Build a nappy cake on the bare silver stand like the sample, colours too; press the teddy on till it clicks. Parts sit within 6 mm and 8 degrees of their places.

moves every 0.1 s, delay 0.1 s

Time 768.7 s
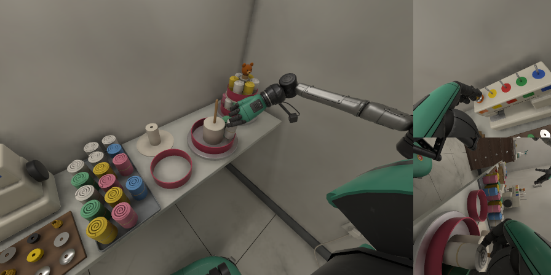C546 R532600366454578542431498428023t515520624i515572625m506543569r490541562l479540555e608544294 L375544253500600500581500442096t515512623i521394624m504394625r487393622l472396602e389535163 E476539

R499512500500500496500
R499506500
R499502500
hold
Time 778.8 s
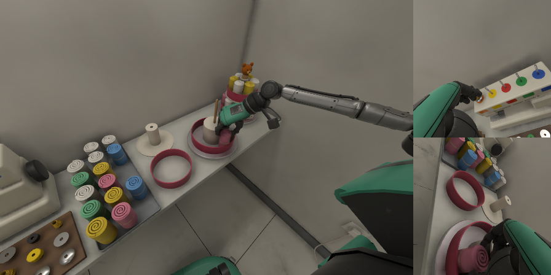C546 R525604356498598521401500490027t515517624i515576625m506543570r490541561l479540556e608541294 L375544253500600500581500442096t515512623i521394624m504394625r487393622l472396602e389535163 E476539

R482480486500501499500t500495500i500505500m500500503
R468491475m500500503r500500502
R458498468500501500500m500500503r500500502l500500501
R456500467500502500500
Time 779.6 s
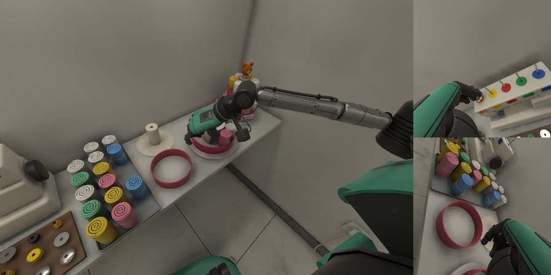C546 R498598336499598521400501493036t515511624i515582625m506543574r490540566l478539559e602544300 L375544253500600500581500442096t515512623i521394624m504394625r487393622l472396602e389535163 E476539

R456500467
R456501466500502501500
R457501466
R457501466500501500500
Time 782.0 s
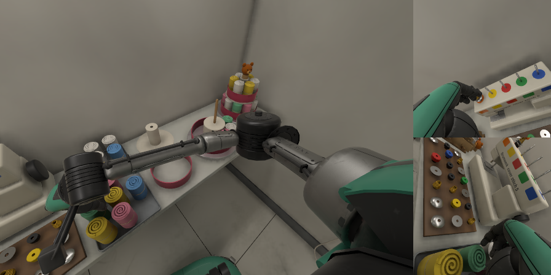C546 R431606285500598520400500500031t515515624i515579625m506543574r490540565l479539559e533562312 L376544253500600500581500442096t515512623i521394624m504394625r487393622l472396602e389535163 E476539

R500503500t500504500i500495500m500500501r500500501l500500501
Rt500504500i500495500
Rt499500500i500499500
Rt500503500i500497500m500500499r500500499l500500499
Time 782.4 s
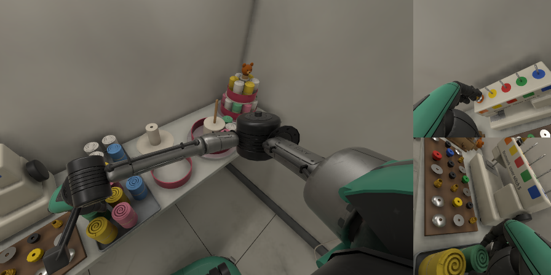C546 R431607286500598520400500500026t515518625i515575625m506543574r490540566l478539560e533562312 L375544253500600500581500442096t515512623i521394624m504394625r487393622l472396602e389535163 E476539

Rm500500497r500500497l501500498
Rt501504499i501496499l501500497
R500497500t501505499i501495499m500500497r500500497
R500487500
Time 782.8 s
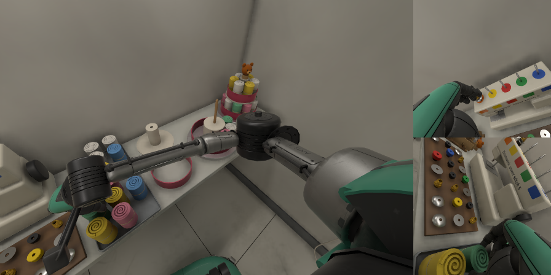C546 R431607285500598520400500500025t515518624i515574625m506543571r490540563l479539557e533562312 L375544253500600500581500442096t515512623i521394624m504394625r487393622l472396602e389535163 E476539

R500473500t500504500i500496500l500500499
R500459499m500500499
R501450500
R505446503500501500500
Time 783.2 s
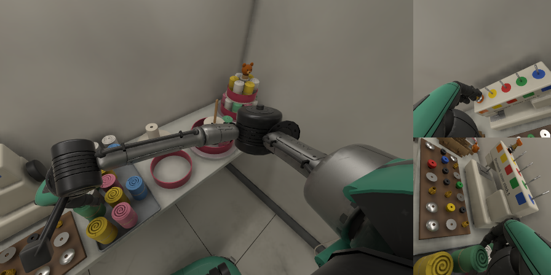C546 R431595285500598520400500500024t515519625i515573625m506543570r490540562l479539556e532559313 L375544253500600500581500442096t515512623i521394624m504394625r487393622l472396602e389535163 E476539

R512450508500502500500e505474509
R526465517500504500500e521482510
R537480526501506499500
R544490531500507499500
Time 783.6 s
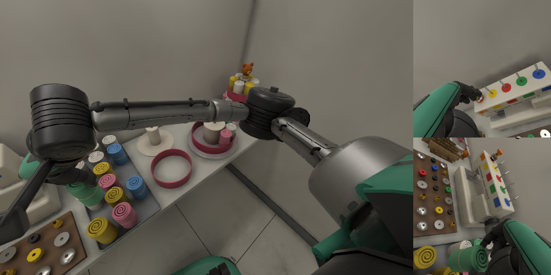C546 R438578290500598521400499504024t515519625i515573625m506543569r490540562l479539556e535550317 L376544253500600500581500442096t515512623i521394624m504394625r487393622l472396602e390535163 E476539

R546493532500507500500
R546495532500507500500
R545495531500507499500
R544494532500508499500e551493496
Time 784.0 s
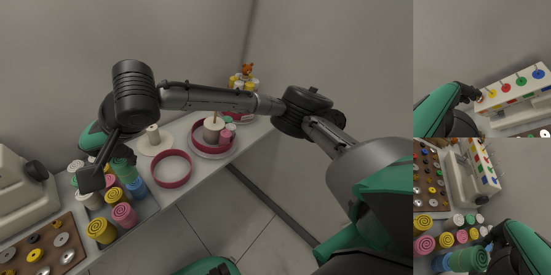C546 R457575303502598521401499514024t515519625i515573625m506543569r490540562l479539556e555549319 L375544253500600500581500442096t515512623i521394624m504394625r487393622l472396602e389535163 E476539

R544494532500508499500
R545494532500507500500
R545494531500507500500
R545494531500507500500
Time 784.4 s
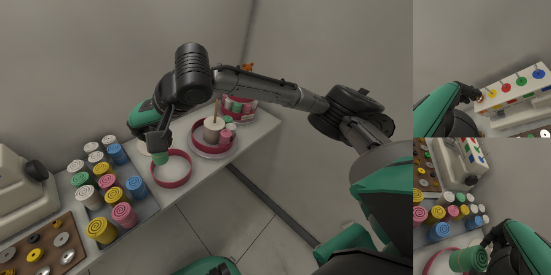C546 R475573316504598520403499524024t515519625i515573625m506543569r490540562l479539556e576547316 L376544253500600500581500442096t515512623i521394624m504394625r487393622l472396602e390535163 E476539

R544495532500508499500
R543497533500508499500
R542500534500507500500
R540506536500507500500
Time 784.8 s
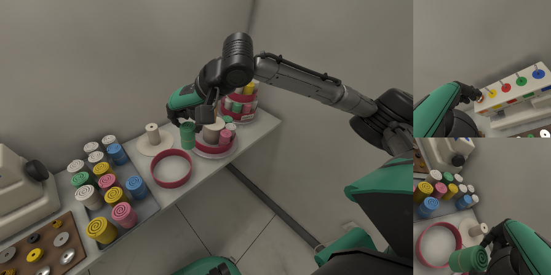C546 R493571330507598520406500535024t515519625i515573625m506543569r490540562l479539556e593544307 L376544253500600500581500442096t515512623i521394624m504394625r487393622l472396602e389535163 E476539

R538511537500507500500t500505499i500496499r500501499
R535516537500507499500
R531519536500507500500
R524518530500505500500
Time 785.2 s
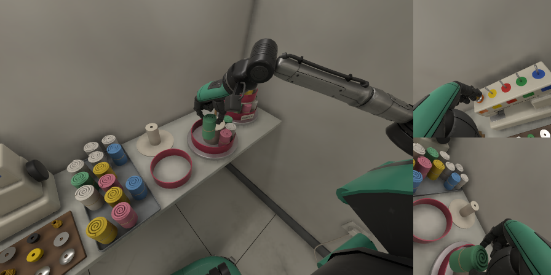C546 R509576345509598519410500543023t515520624i515573625m506543569r490541561l479539556e605541298 L375544253500600500581500442096t515512623i521394624m504394625r487393622l472396602e389535163 E476539

R517513521500503500500
R508506510
R502502504
R500500500
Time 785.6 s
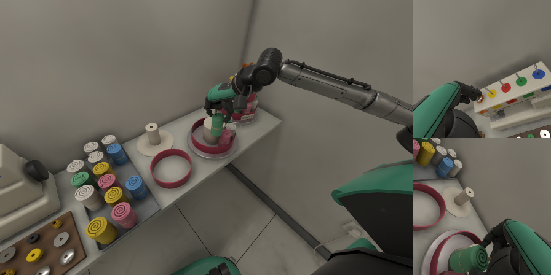C546 R515581352510598518412500547023t515520624i515573625m506543569r490541561l479539556e607541295 L376544253500600500581500442096t515512623i521394624m504394625r487393622l472396602e389535163 E476539

hold
R500500499
R497507499502500500500
R495516499503500499500
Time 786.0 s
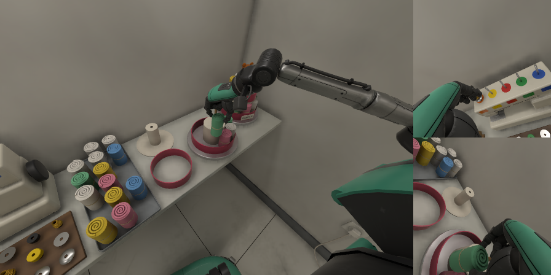C546 R515581352510598519412500547023t515520624i515573625m506543569r490541561l479539556e607541295 L376544253500600500581500442096t515512623i521394624m504394625r487393622l472396602e389535163 E476539

R497522499504500499500
R500522500504500500500
R502520501503501500500
R501519501e501500499
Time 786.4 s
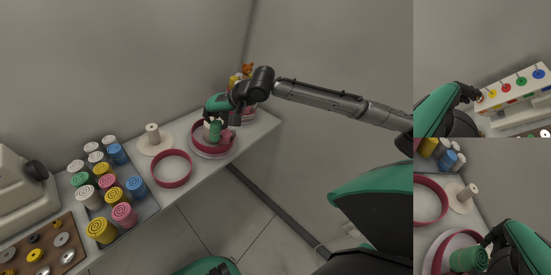C546 R514590352510597524412498547023t515520624i515573625m506543569r490541561l479539556e608543294 L376544253500600500581500442096t515512623i521394624m504394625r487393622l472396602e390535163 E476539

R500519500
R500518500
R500519500499500500500
R501519501497500501500
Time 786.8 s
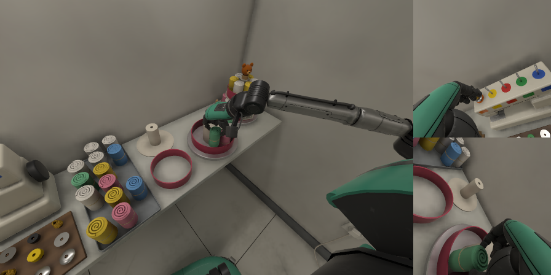C546 R514598352511596524412498547023t515520624i515573625m506543569r490541561l479539556e607544295 L375544253500600500581500442096t515512623i521394624m504394625r487393622l472396602e390535163 E476539

R501517502496500501500
R501513502497500500500
R500507500
R499502500499500500500
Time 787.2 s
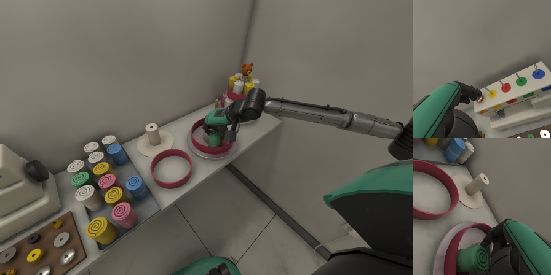C546 R514605353511597520412500547023t515520624i515573625m506543569r490541561l479539556e606546295 L375544253500600500581500442096t515512623i521394624m504394625r487393622l472396602e389535163 E476539

hold
R500500500
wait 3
R500501500
hold
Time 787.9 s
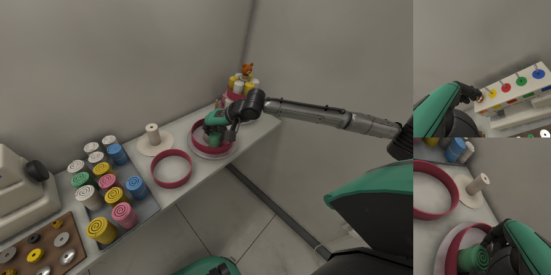C546 R514605353510598519412500547022t515520624i515573625m506543569r490541561l479539556e606546295 L375544253500600500581500442096t515512623i521394624m504394625r487393622l472396602e389535163 E476539

hold
hold
R500502499t501502500i501498500
Rt501500500i500500501
R501502500t500499500i500501500
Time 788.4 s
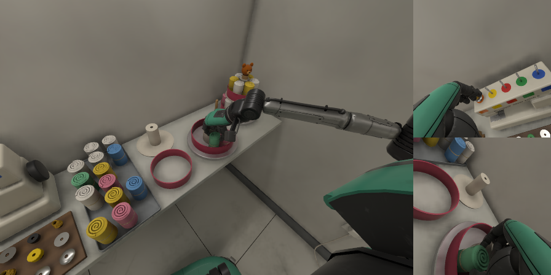C546 R514605352510598519412500547023t515520624i515573625m506543569r490541561l479539556e606546295 L375544253500600500581500442096t515512623i521394624m504394625r487393622l472396602e389535163 E476539

Rt500498500i500501500
R500499500t500497500i500502499
R500495500t500497500i500503500
R499484500t500494500i500507500m500500502r500500502l500500501
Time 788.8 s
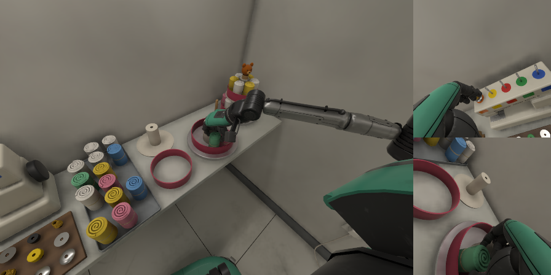C546 R514605352511598519412500547026t515518624i515575625m506543569r490541561l479539556e606546295 L375544253500600500581500442096t515512623i521394624m504394625r487393622l472396602e389535163 E476539

R495475499501499500500t500498500i500503500m500500503l500500502
R478480495502496499500t500495500i500505500m500500503
R458491492504493498500m500500503r500500502l500500502
R446499491505492497500
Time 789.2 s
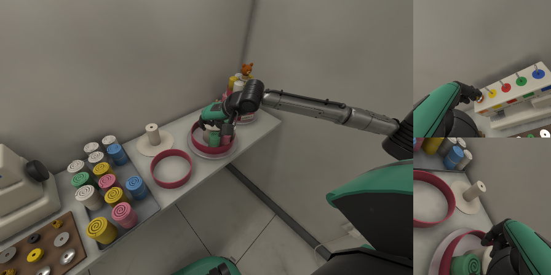C546 R508598352510597521410500544033t514513624i515581625m506543572r490541563l479539558e605546297 L375544253500600500581500442096t515512623i521394624m504394625r487393622l472396602e389535163 E476539

R444501491506492497500r500500502e459517528
R445500491506491498500r500499501l500500501
R445500490506491498500r500499501
R445501490506491498500
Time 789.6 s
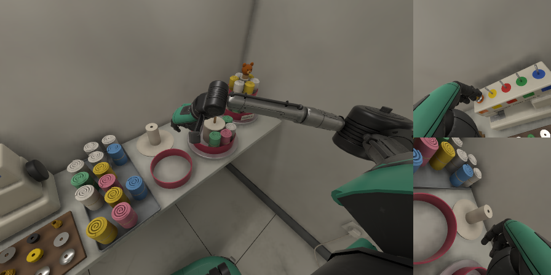C546 R486598348511595530406500533036t515511624i515582625m506543574r491541565l478539559e589553308 L376544253500600500581500442096t515512623i521394624m504394625r487393622l472396602e390535163 E476539

R445501490506491499500
R445501490506491499500
R445501490507492499500e452505510
R445501491507492499500e451502507
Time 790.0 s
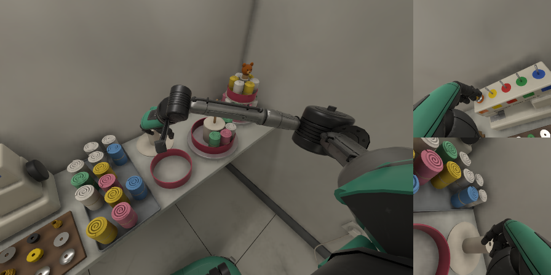C546 R463598344509592539402501521036t515511624i515582625m506543574r491540566l478539559e570558314 L376544253500600500581500442096t515512623i521394624m504394625r487393622l472396602e389535163 E476539

R445501491506491500500e452501504
R445500490506491500500
R445501490506491500500
R445501491506491501500
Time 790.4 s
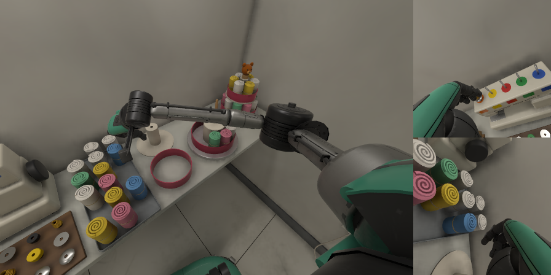C546 R440598341505588548400501510036t515511624i515582625m506543574r491540566l478539559e549558316 L376544253500600500581500442096t515512623i521394624m504394625r487393622l472396602e389535163 E476539

R446501491506491501500
R446501491507492501500
R448501491506492501500
R458501493505493501500e464493487
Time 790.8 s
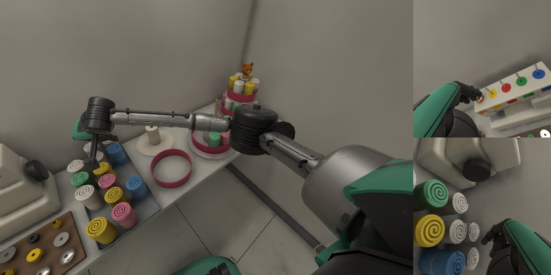C546 R418599337500583555400501498036t515511624i515582625m506543574r491540566l478539559e529558313 L376544253500600500581500442096t515512623i521394624m504394625r487393622l472396602e389535163 E476539

R471501495504495501500
R485500499
hold
hold
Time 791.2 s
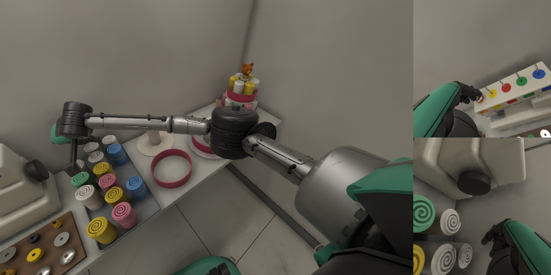C546 R407599336496581559400501492036t515511624i515582625m506543574r491540566l478539559e518556308 L376544253500600500581500442096t515512623i521394624m504394625r487393622l472396602e390535163 E476539

hold
R500509500t500503500i500497500
R500517500t501504500i501496500l501500499
R500521500t500502500i500498500l501500500
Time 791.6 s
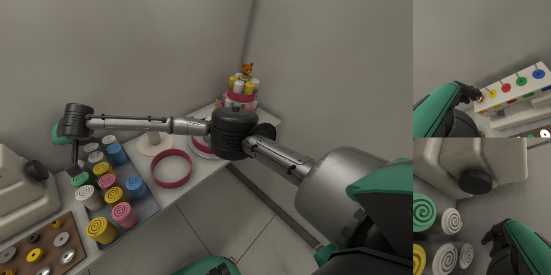C546 R407601336496581559400500492035t515512624i515581625m506543574r491540566l478539559e518557308 L376544253500600500581500442096t515512623i521394624m504394625r487393622l472396602e389535163 E476539

R500518500t500503500i500497500
R500513500t500503500i500497500m500500498r499500498l500500499
R500507500t500504500i500495500m500500501r499500500l500500501
Rt500504500i500495500m500500501r500500501
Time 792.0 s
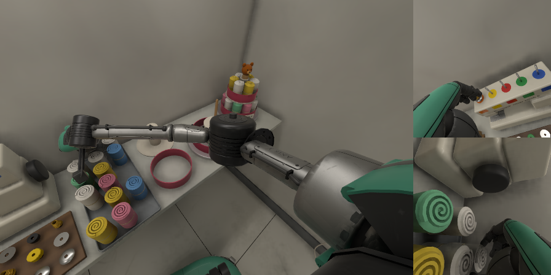C546 R407608336496581559400500492029t515516624i515577625m506543573r490540565l479539559e517560306 L376544253500600500581500442096t515512623i521394624m504394625r487393622l472396602e389535163 E476539

R500501500t500504500i500495500l500500501
Rt500499500i500499500
Rt500503500i500497500m500500499r500500499l500500499
Rm500500497r500500497l500500498
R501499500i500496500l500500497
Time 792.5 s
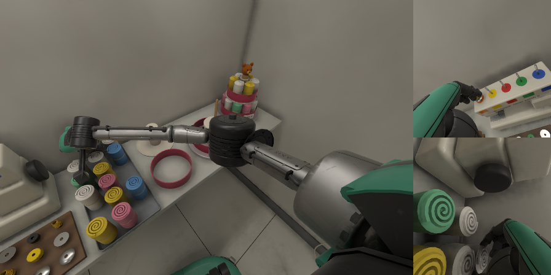C546 R407608336495581559400500492026t515518624i515574625m506543574r490540566l479539559e517560306 L376544253500600500581500442096t515512623i521394624m504394625r487393622l472396602e389535163 E476539

R501497500t501504499i501495499m500500497r500500497
R500486500r500501498l500500498
R500473500t500504499m500501498
R500458500
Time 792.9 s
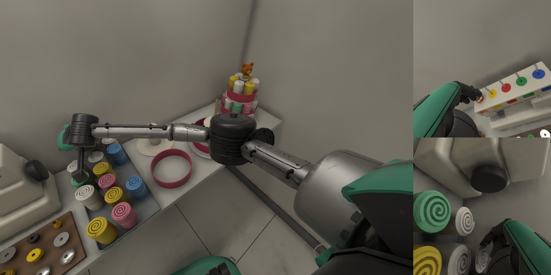C546 R407605336495581559400500492025t515518624i515573625m506543570r490540562l478539556e518560307 L376544253500600500581500442096t515512623i521394624m504394625r487393622l472396602e390535163 E476539

R501449499e502477509
R506446499500502500500e504475510
R515450500500505500500e509478511
R530465501499511500500
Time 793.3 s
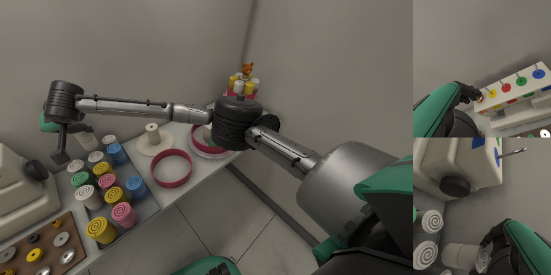C546 R409585336496581559400500494025t515519624i515573625m506544569r490541562l478539556e518551310 L376544253500600500581500442096t515512623i521394624m504394625r487393622l472396602e390535163 E476539

R542481500499516500500
R550491501500519499500
R551493501500519499500
R551494501500519499500
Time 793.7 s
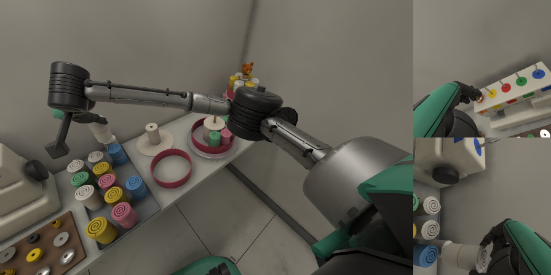C546 R426577336508581558401499515024t515519624i515572625m506544569r490541562l478539556e528549315 L376544253500600500581500442096t515512623i521394624m504394625r487393622l472396602e389535163 E476539

R551495501500520499500
R551495502500520499500e525498506
R551495502500520499500e524497505
R551494502500520499500e524498504
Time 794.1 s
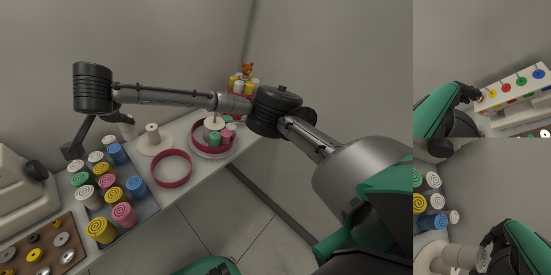C546 R447574336523581554409499541024t515519624i515572625m506544569r490541562l478539556e539549318 L376544253500600500581500442096t515512623i521394624m504394625r487393622l472396602e390535163 E476539

R551494502500520499500e523500502
R551494502499520499500e524500502
R551495503499520499500e524499501
R550498506500520499500
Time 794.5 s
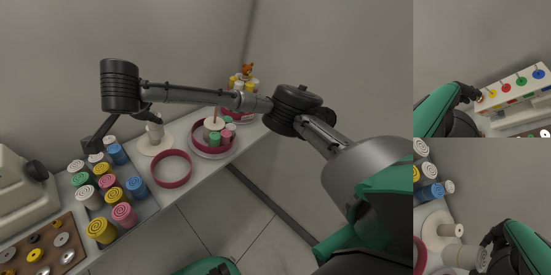C546 R468572337537581545423499564024t515519624i516572625m506544569r490541562l478539556e549549319 L376544253500600500581500442096t515512623i521394624m504394625r487393622l472396602e389535163 E476539

R549501512500520499500
R548508519500520499500
R545513526500519499500
R540517532499518499500
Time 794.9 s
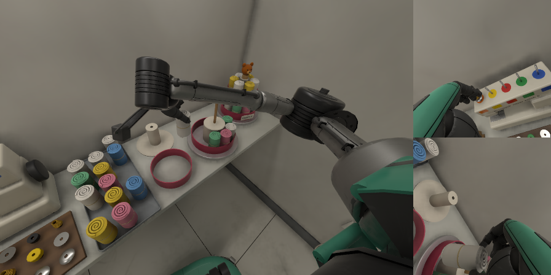C546 R488573342548581534443499582024t515519624i516572625m506544569r490541562l478539556e561550318 L376544253500600500581500442096t515512623i521394624m504394625r487393622l472396602e389535163 E476539

R534519535499516500500
R525517530500512500500e515501496
R517513521501508500500e510499498
R509506511
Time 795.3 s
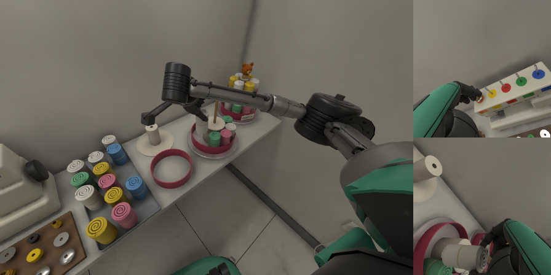C546 R501580354554581523461500592024t515519624i516572625m506544569r490541562l478539556e569552316 L375544253500600500581500442096t515512623i521394624m504394625r487393622l472396602e389535163 E476539

hold
R500499500500500500500t501504500i500497500
hold
R500501499
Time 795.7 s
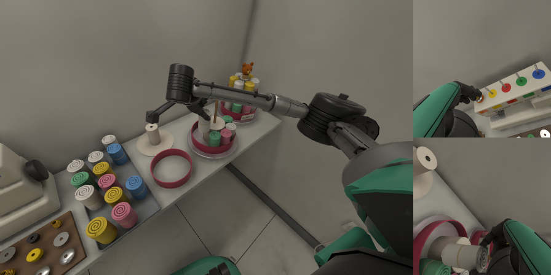C546 R503581356554581522463500593024t515519624i515572625m506544569r490541562l478539556e571551316 L376544253500600500581500442096t515512623i521394624m504394625r487393622l472396602e389535163 E476539

R498508500
R497516501501500501500
R498522501503500500500
R501523500503500499500
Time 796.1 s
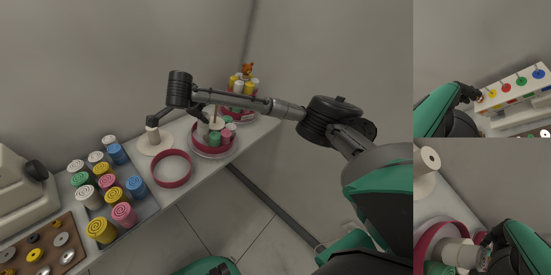C546 R502586356554581523463499593023t516520624i515573625m506544569r490541562l478539556e570553316 L376544253500600500581500442096t515512623i521394624m504394625r487393622l472396602e389535163 E476539

R501521500502500498500
R501519500
R500518500
R501519499500500501500
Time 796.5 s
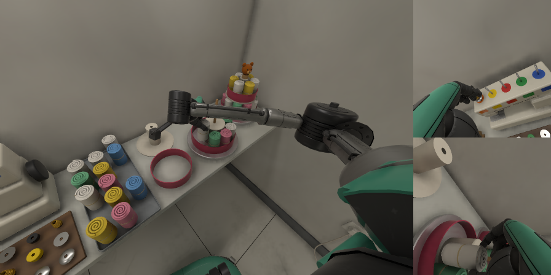C546 R502594356555580525463497593023t516520624i515573625m506544569r490541562l478539556e570556315 L376544253500600500581500442096t515512623i521394624m504394625r487393622l472396602e389535163 E476539

R501519499499500502500
R502519500498500502500
R501516501497500502500
R501513500497500502500
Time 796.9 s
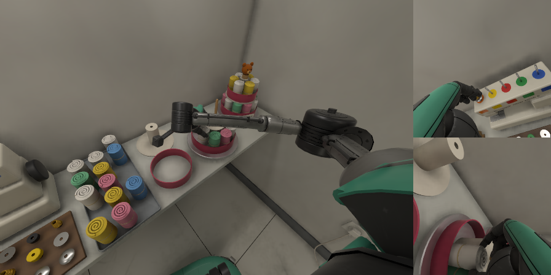C546 R503602356554581523463498593023t516520624i515573625m506544569r490541562l478539556e571559313 L376544253500600500581500442096t515512623i521394624m504394625r487393622l472396602e389535163 E476539

R500507500
hold
R500501500
hold
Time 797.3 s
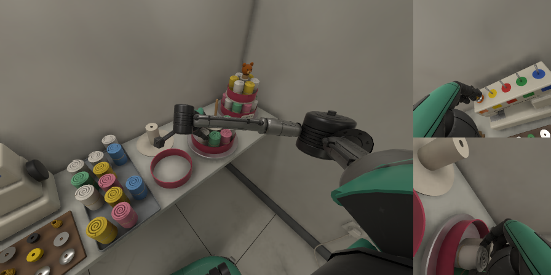C546 R503605356552582521463500593023t516520624i515573625m506544569r490541562l478539556e572560313 L376544253500600500581500442096t515512623i521394624m504394625r487393622l472396602e389535163 E476539

R501501500t499502500
R501502500t500501500i500499500
Rt500499500i500501500
R501502500t501499500i500502500
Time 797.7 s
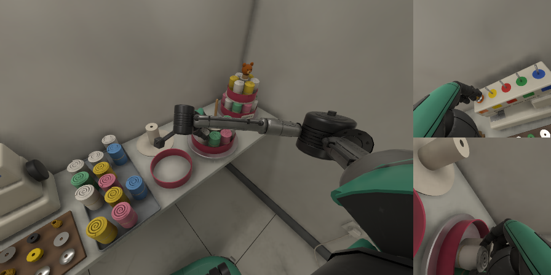C546 R503605356552582521463500593024t515519624i515573625m506544569r490541562l478539556e572560313 L376544253500600500581500442096t515512623i521394624m504394625r487393622l472396602e389535163 E476539

Rt501498500i500502500
R500499500t500497500i500503500e500496501
R500494500t500494500i500506500m500500501r500500501l500500501
R499483500i500506500m500500503r500500502l500500502
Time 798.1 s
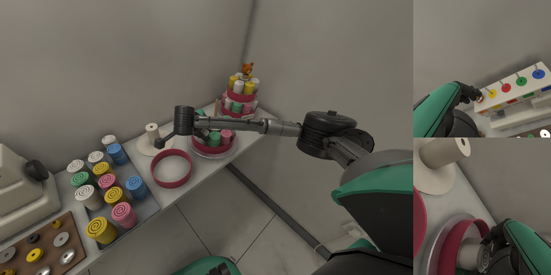C546 R503605356553582521463500593028t515517624i515576625m506544569r490541562l478539556e572560313 L376544253500600500581500442096t515512623i521394624m504394625r487393622l472396602e389535163 E476539

R497476497500498501500t500499500i500502500m500500504
R487480490498493503500t500497500i500503500r500500502
R477490482497487505500t500498500r500500502l501500501
R471497476496484507500m500500501l501500501
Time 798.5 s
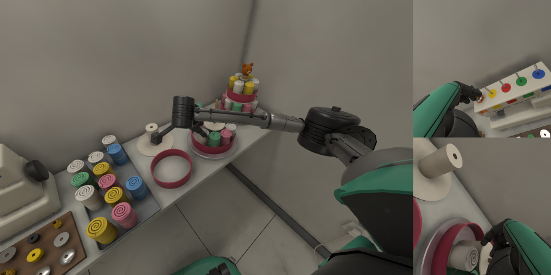C546 R499598354549584523457500590034t515513624i515581625m506544573r490541564l478539558e572558314 L375544253500600500581500442096t515512623i521394624m504394625r487393622l472396602e389535163 E476539

R470499475496483507500
R469500475495483507500l500500501e498500501
R469500476495482507500r500499501
R470500477494483507500
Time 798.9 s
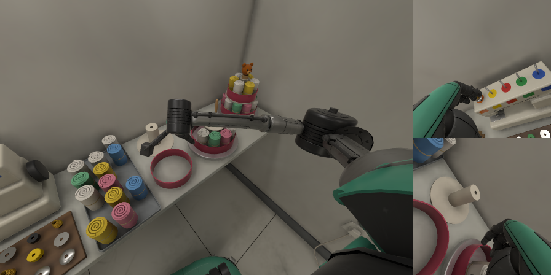C546 R486598344534590528437500577036t515511624i515582625m506544574r490541566l479539559e571559314 L375544253500600500581500442096t515512623i521394624m504394625r487393622l472396602e389535163 E476539

R470500477494483506500
R469500476494483505500
R469500476493482505500
R469500477493483505500
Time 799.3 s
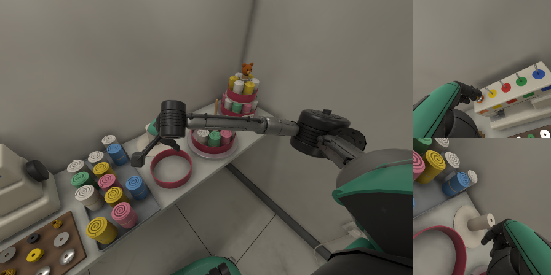C546 R473598334520594527420500560037t515511624i515582625m506544574r490540566l479539559e569560314 L375544253500600500581500442096t515512623i521394624m504394625r487393622l472396602e389535163 E476539

R469500478493483505500e488501502
R469500478493483504500
R469500478492483504500
R469500477492483504500
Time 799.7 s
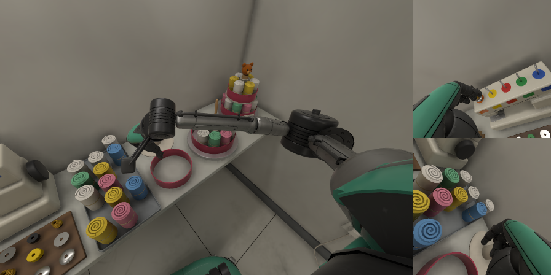C546 R460598325509597521408500538037t515511624i515582625m506544574r490540566l479539559e563561315 L376544253500600500581500442096t515512623i521394624m504394625r487393622l472396602e389535163 E476539

R469500477492483503500
R468500478492482502500
R468499478492482502500
R469500478492483501500
